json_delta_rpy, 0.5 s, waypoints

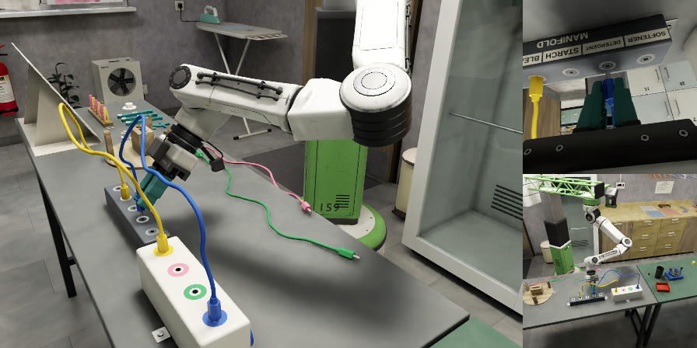R 560 -434 908, 40 -54 -74, 80 60 0, 15. Base. Camera 1255 -166 1300, -90 -6 -43, -6 100 0

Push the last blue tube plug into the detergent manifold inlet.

{"arm": {"position": {"x": 1.1, "y": -0.1, "z": -10.5}, "grip": 0.00}}
